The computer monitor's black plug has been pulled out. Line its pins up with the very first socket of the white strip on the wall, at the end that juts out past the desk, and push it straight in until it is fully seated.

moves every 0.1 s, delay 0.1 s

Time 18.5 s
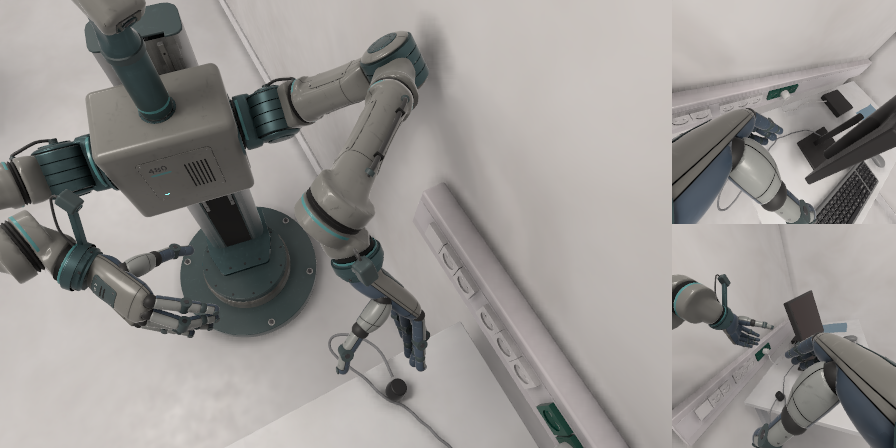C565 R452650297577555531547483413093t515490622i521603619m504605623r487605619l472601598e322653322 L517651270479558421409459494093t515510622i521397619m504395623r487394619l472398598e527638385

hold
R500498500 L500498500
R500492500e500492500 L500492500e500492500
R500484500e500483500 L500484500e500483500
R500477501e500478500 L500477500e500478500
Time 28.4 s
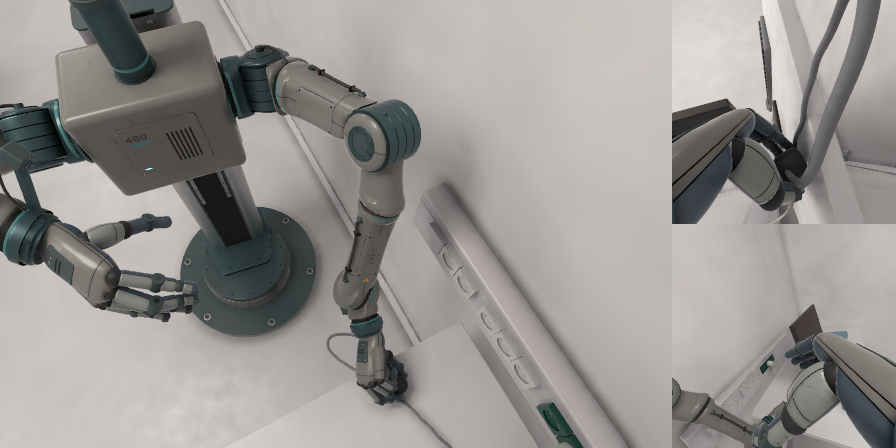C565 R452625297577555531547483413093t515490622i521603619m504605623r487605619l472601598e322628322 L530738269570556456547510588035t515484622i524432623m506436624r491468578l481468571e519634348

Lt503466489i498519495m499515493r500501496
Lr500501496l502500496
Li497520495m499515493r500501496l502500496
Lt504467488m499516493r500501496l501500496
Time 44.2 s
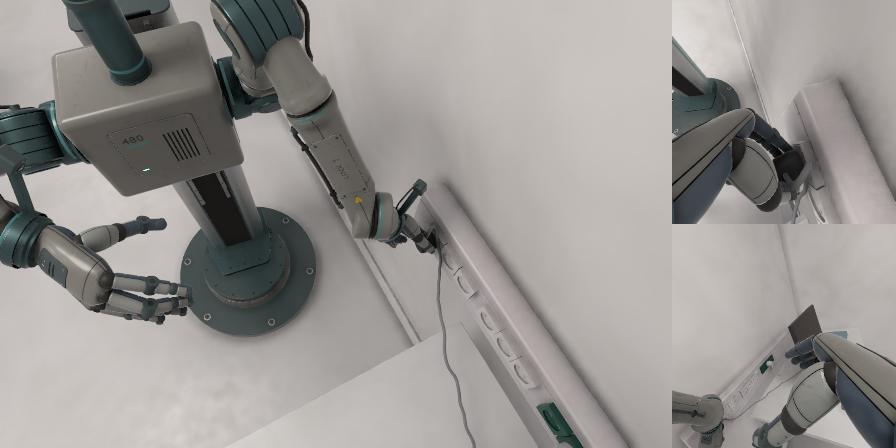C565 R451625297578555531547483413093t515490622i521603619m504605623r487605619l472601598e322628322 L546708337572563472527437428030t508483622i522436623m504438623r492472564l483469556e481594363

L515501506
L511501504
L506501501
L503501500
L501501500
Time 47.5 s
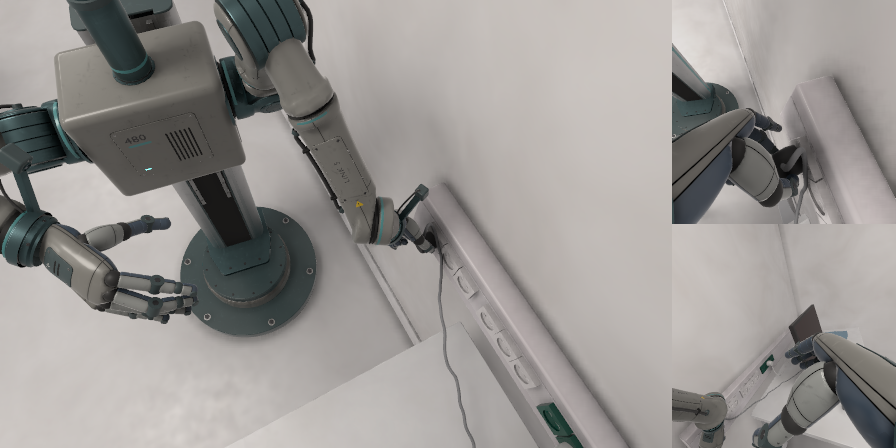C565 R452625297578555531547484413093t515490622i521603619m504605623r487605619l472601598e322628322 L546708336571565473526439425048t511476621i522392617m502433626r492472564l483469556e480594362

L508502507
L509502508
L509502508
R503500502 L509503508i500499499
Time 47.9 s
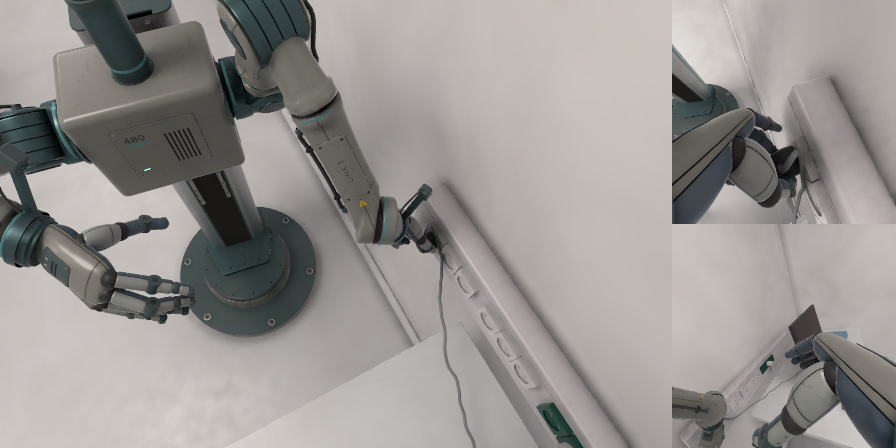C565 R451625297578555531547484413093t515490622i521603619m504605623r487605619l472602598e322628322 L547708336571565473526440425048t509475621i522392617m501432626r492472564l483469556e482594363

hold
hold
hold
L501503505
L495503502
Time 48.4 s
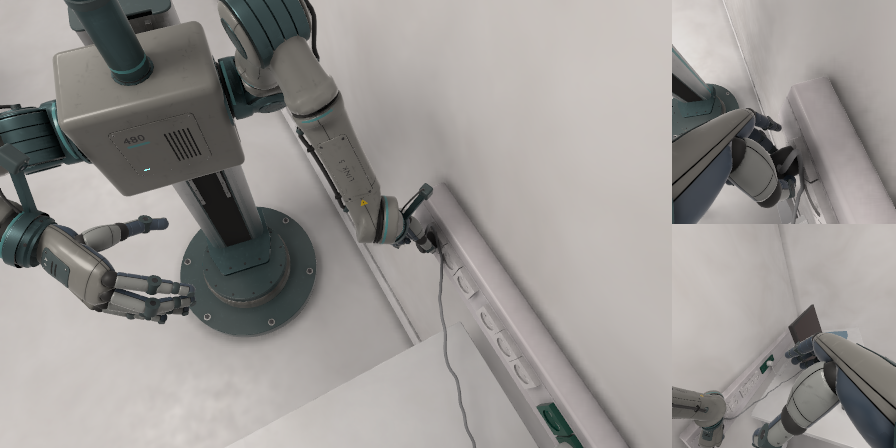C565 R451625297578555531547484413093t515490622i521603619m504605623r487605619l472601598e322628322 L547708336571565473526440425048t508475621i522391617m501432626r492472564l483469556e482594363

L493503501
L492502501
L493502502
R499500501
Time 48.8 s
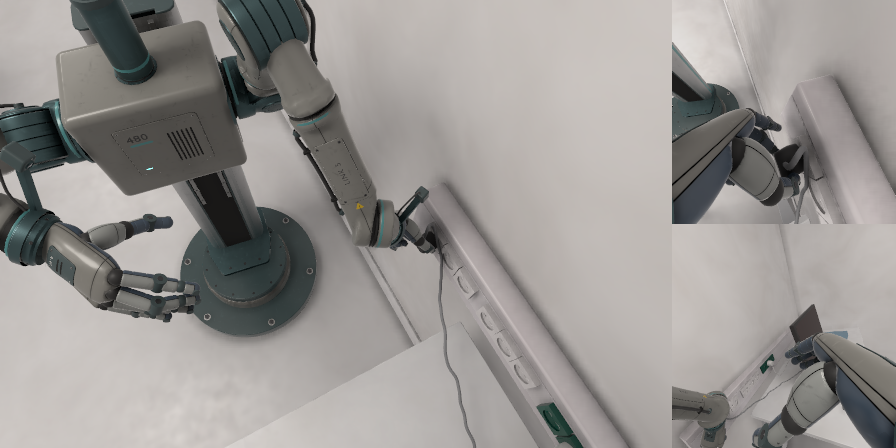C565 R453625297577555531547484413093t515490622i521603619m504605623r487605619l472601598e322628322 L546708335571565473526440424048t515475622i522391617m503433626r492472564l483469556e480594362

hold
R499499501
L495501503
hold
Le509498507
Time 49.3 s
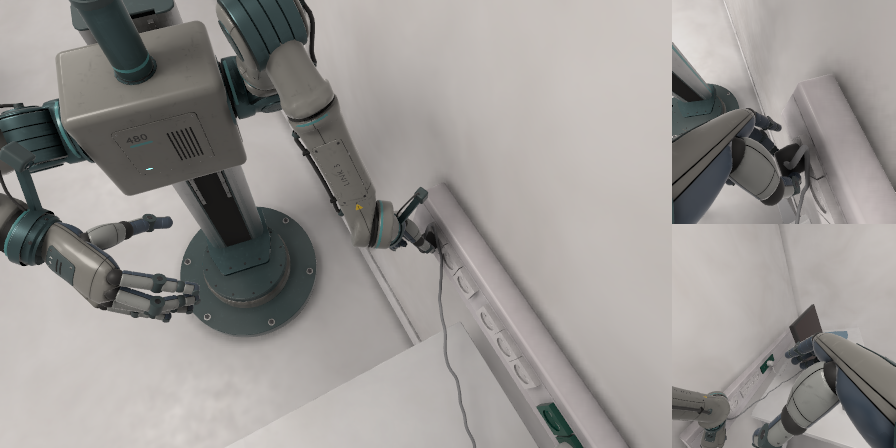C565 R453625297577555531547484413093t515490622i521603619m504605623r487605619l472601598e322628322 L546708335571565474526440424048t515475622i522391617m503434626r492472564l483469556e480595362

L495501504e522497515
Le529497520
Le532500522
L495502504e534503523
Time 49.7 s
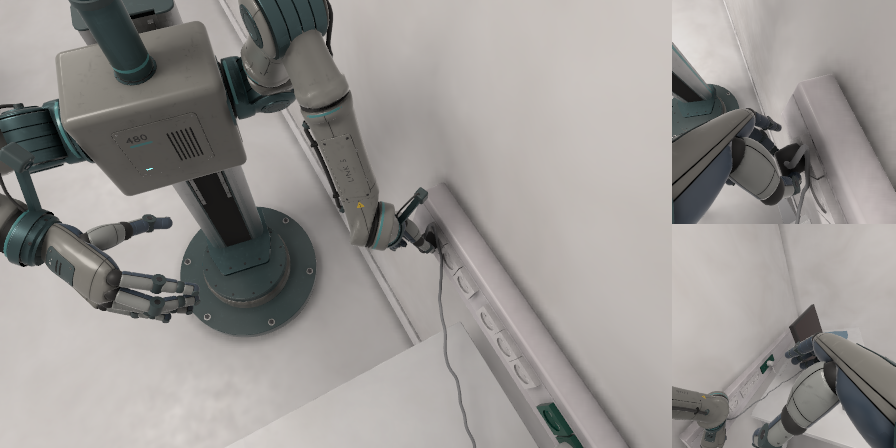C565 R453625297577555531547484413093t515490622i521603619m504605623r487605619l472601598e322628322 L546708335571565474526440424048t516475622i522391617m503434626r492472564l483469556e488594367

Le535505523
Le537508524
Le537512525
L496502505e536516525
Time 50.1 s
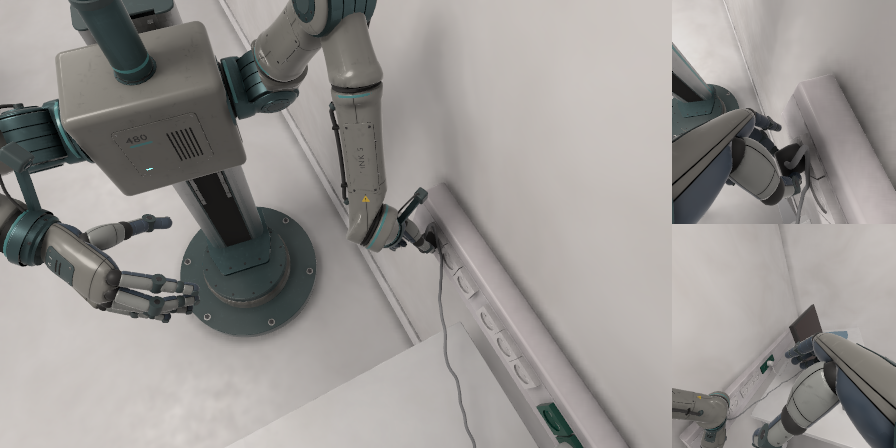C565 R452625297577555531547484413093t515490622i521603619m504605623r487605619l472601598e322628322 L545708335571565473526440424048t516475622i522391617m503434626r492472564l483469556e503596377

Le536520525
L495502504501499501500e535524524
Le534528523
L496503505501500501500e531530522
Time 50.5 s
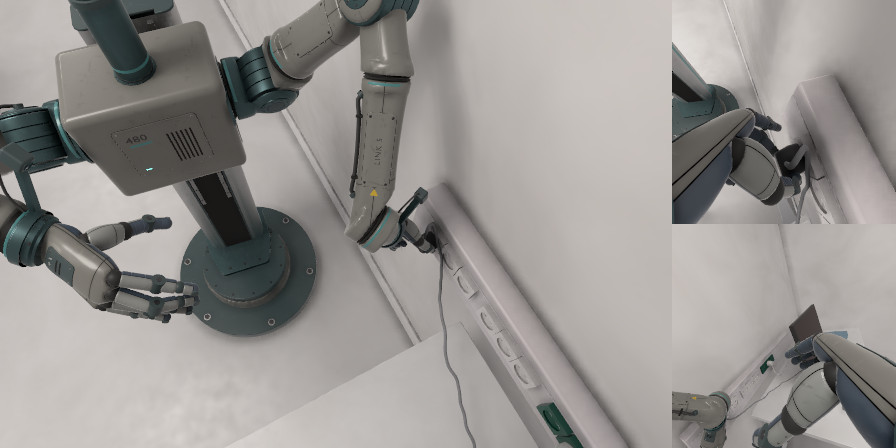C565 R452625297577555531547484413093t515490622i521603619m504605623r487605619l472601598e322628322 L545708335571565474526440424048t516476622i522391617m503434626r492472564l483469556e519604387

Le529532521
Le527536519
L501499502500500500500
hold
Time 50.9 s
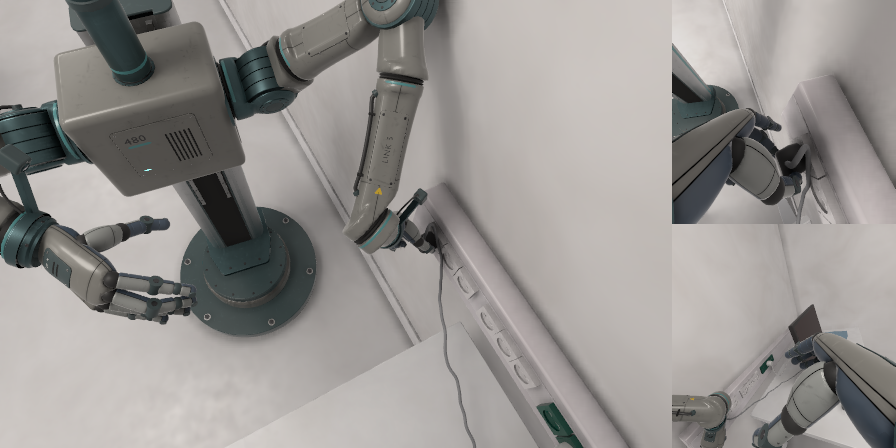C565 R452625297578555531547484413093t515490622i521603619m504605623r487605619l472602598e322628322 L545708335571565474526440424048t516476622i522391617m503435626r492472564l483469556e527611392

hold
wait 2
Le498497499
Le490490494
Le483484489
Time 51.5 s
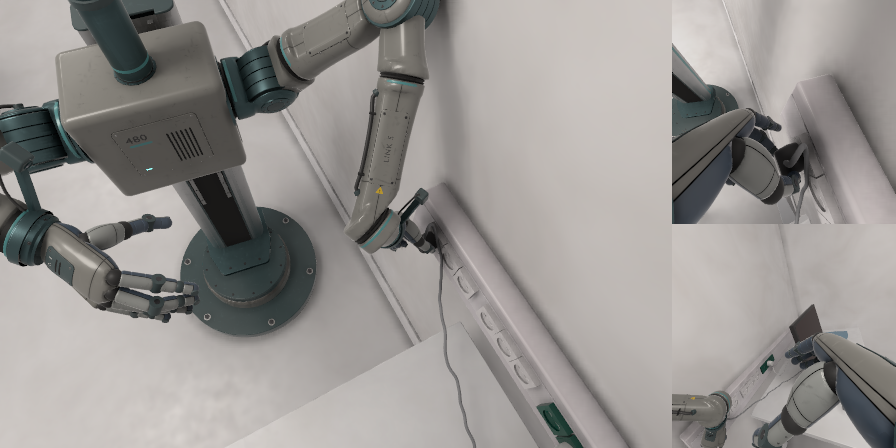C565 R452625297577555531547484413093t515490622i521603619m504605623r487605619l472602598e322628322 L546707334571565473526440424047t515474622i522391617m502433626r492472564l483469556e526610391

Le480482487
Le480483486
Le486489491
L499500503
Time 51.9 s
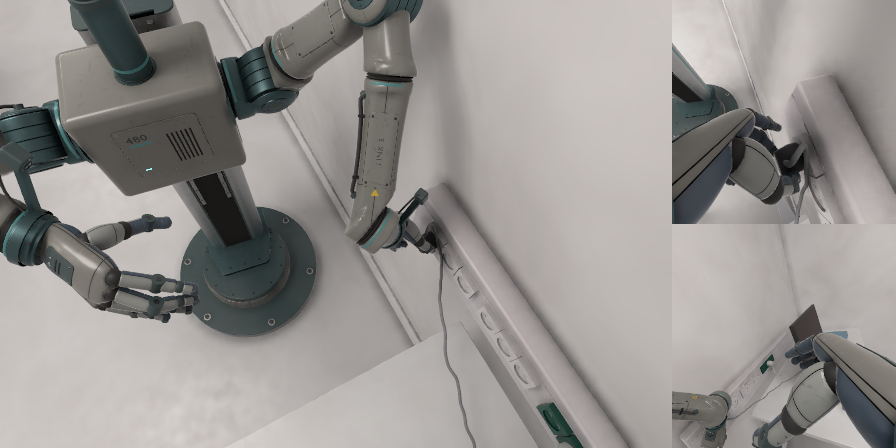C565 R452625297577555531547484413093t515490622i521603619m504605623r487605619l472602598e322628322 L546707334572565473526440424047t515474622i522391617m502433626r492472564l483469556e518603386

hold
hold
Lt497498499m500494500
Lt495509501m499488502
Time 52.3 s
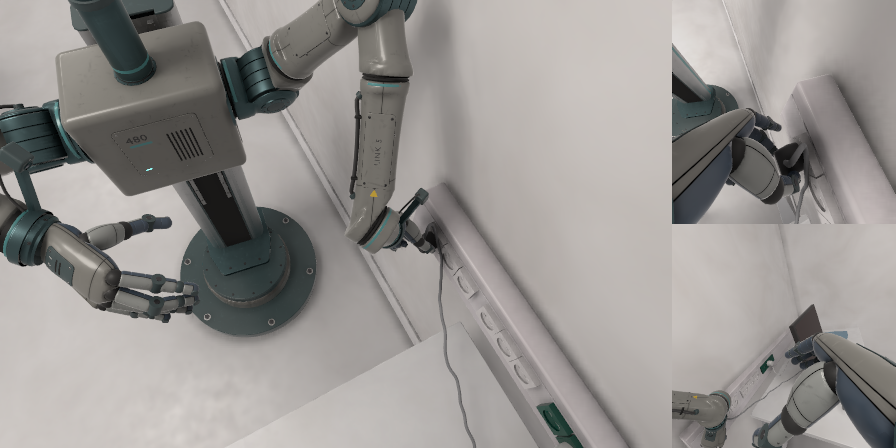C565 R452625297577555531547484413093t515490622i521603619m504605623r487605619l472602598e322628322 L546707334571565473526440424047t515474622i522391617m502432626r492472564l483469556e516602385

Lm500487502
R500500501 Lt496507500m500487501
Lt498508500
Lt498511500m501495499
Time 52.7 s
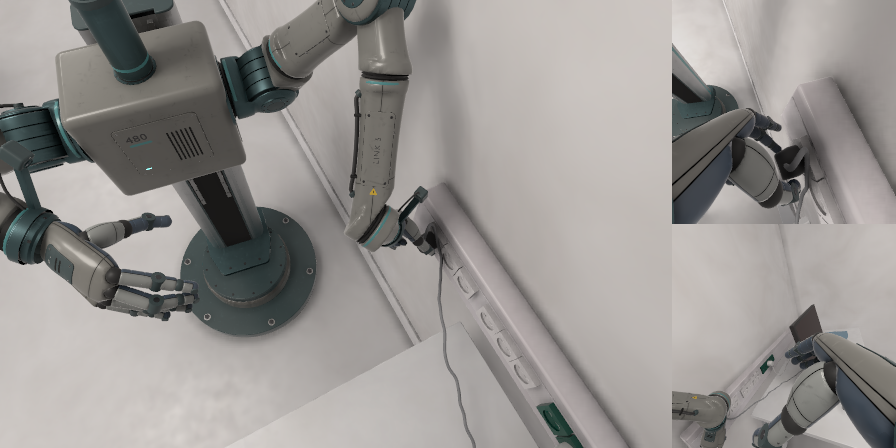C565 R452625297577555531547483413093t515490622i521603619m504605623r487605619l472602598e322628322 L546707335571565474526440424064t510483622i522391617m502417628r492472564l483469556e516602385

Lt498514500m502495498
Lt497515499m502495498
Lt498513499m501495498
Lm500495498
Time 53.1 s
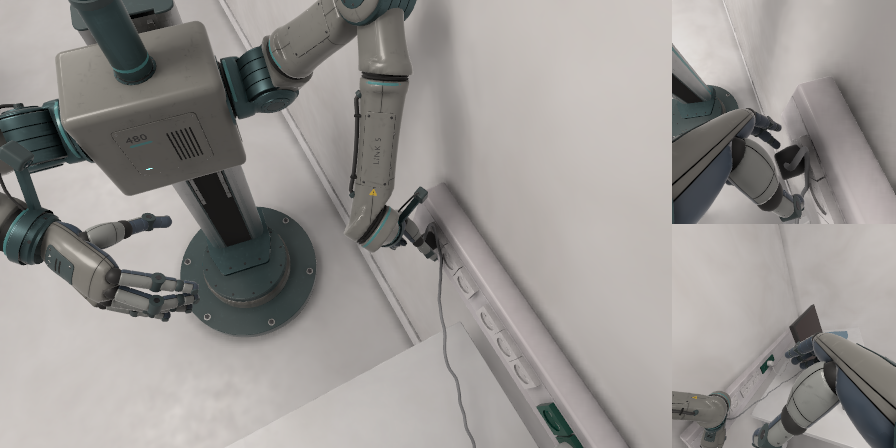C565 R452625297577555531547483413093t515490622i521603619m504605623r487605619l472602598e322628322 L545707335571565474526440424083t507499622i522391617m504411626r492472564l483469556e516602385

Lm500495498
Lt499502500m500494498
L499500499
L496499497
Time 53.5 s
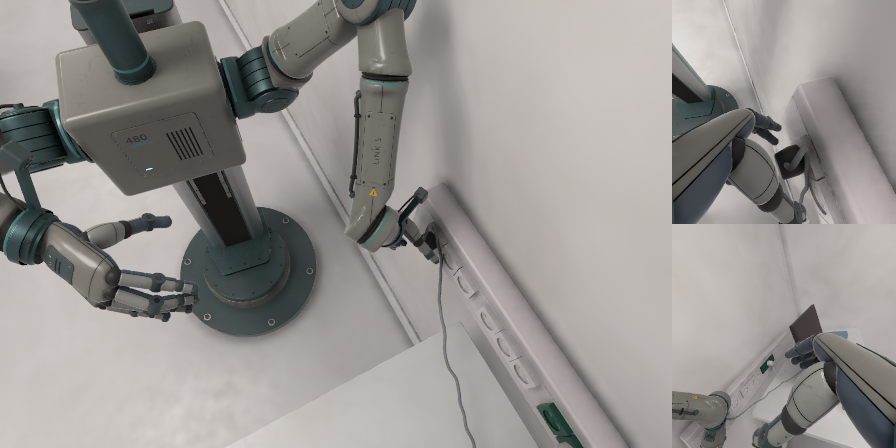C565 R452625297577555531547483413093t515490622i521603619m504605623r487605619l472602598e322628322 L545707335571565474526441424093t506506622i522391617m504404623r492472564l483469556e516602385

L491499494
L484498487
L479497480
L477497475
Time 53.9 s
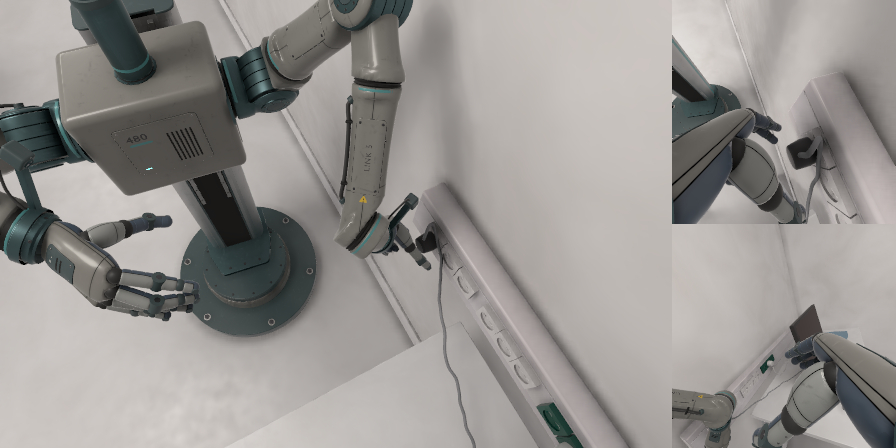C565 R452625298577555531547483413093t515490622i521603619m504605623r487605619l472602598e322628322 L540707331571565474526440424093t506506622i522391617m504402623r492472564l483469556e514601382

L477497472
L478497470
L480497471
L486498479
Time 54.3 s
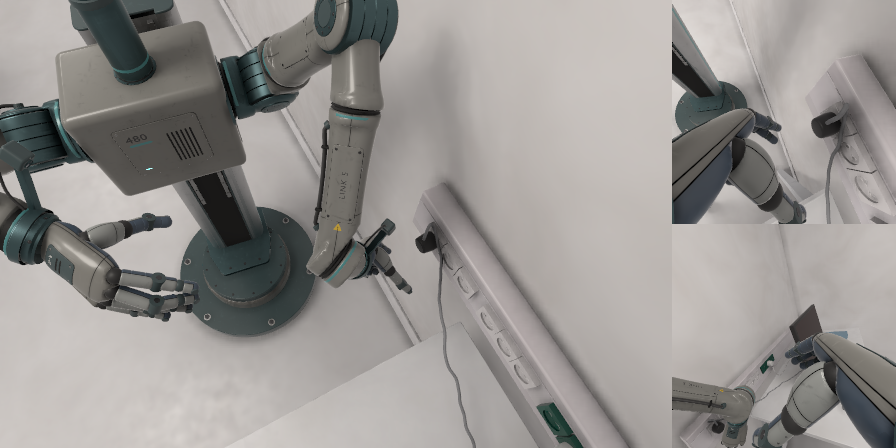C565 R452625297577555531547484413093t515490622i521603619m504605623r487605619l472602598e322628322 L530705319572565474526441424093t506506622i522391617m504402623r492472564l483469556e509601371

L491499486
L496499493
hold
hold
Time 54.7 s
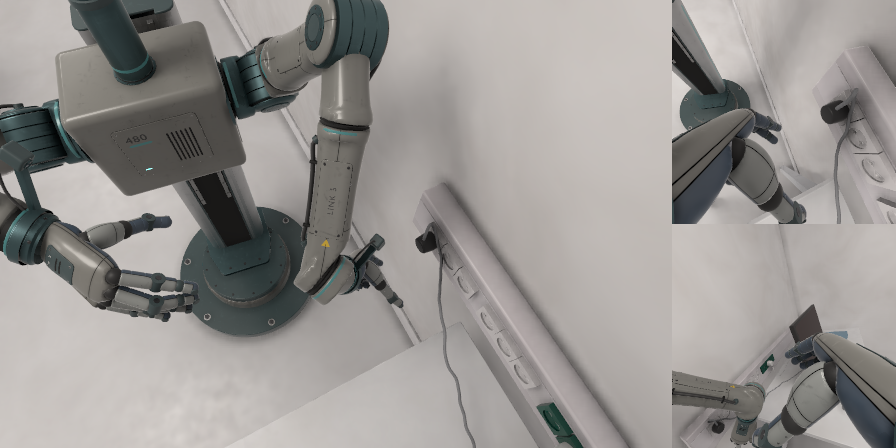C565 R452625297577555531547483413093t515490622i521603619m504605623r487605619l472602598e322628322 L526705314572565474526441424093t506506622i522391617m504402623r492472564l483469556e506602365

hold
hold
hold
hold
